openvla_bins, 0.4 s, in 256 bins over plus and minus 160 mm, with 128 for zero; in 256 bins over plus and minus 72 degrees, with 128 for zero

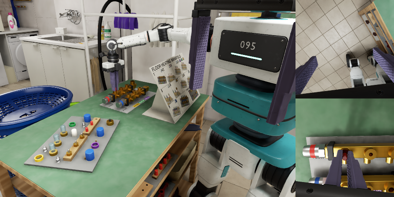R -197 -60 1242, -1 92 40, 64 -30 70, 11. L 124 -5 313, -1 91 40, -55 -34 76, 128. Base. Camera 1328, 1 -91 -41

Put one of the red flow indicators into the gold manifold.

128 128 128 128 128 128 44 128 128 128 128 128 128 255 128 128 128
